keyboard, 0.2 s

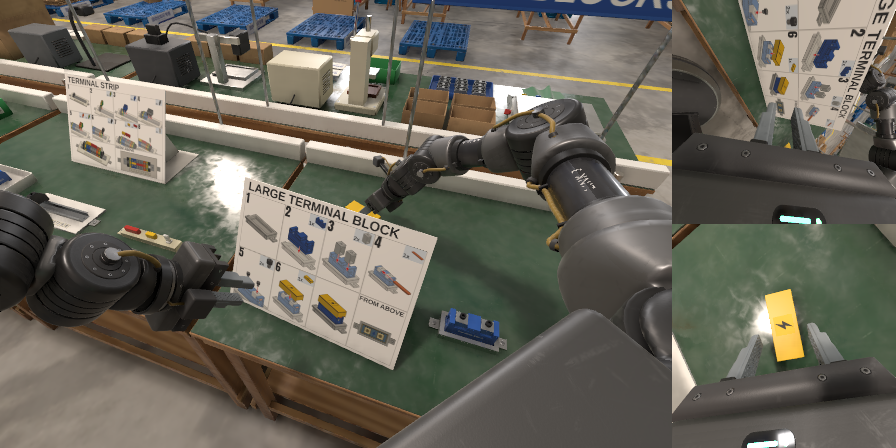R 97 635 683, -39 85 36, 68 0 73, 64. L -151 428 271, 48 77 42, 58 -64 51, 22. Head -29 46. Camera 1511, 0 72 70, 100 0 0

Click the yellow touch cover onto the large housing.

R> a9 f19 w9
